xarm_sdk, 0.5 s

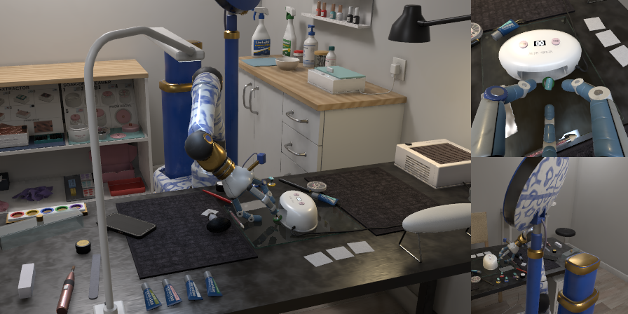R 587 -96 790, 33 62 -71, 61 -72 -35, 49, tips 0 -33 147, 27 16 146, -29 17 146. Base. Camera 1664 -792 1418, -82 46 -35, 49 87 0
arm.set_servo_cartesian([587.5, -95.6, 789.9, -154.1, -37.6, 23.7])
arm.set_gripper_position(294)
arm.move_thumb(0.0, -32.9, 146.7)
arm.move_index(26.9, 15.9, 146.4)
arm.move_middle(-29.0, 16.8, 146.2)
base.move(0.0, 0.0, 0.0)

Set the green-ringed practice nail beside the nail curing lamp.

arm.set_servo_cartesian([593.5, -84.6, 810.9, -136.6, -49.8, 11.1])
arm.set_gripper_position(524)
arm.move_thumb(0.0, -42.8, 146.7)
arm.move_index(37.1, 21.1, 146.3)
arm.move_middle(-59.8, 34.7, 142.1)
base.move(0.0, -0.1, 0.0)
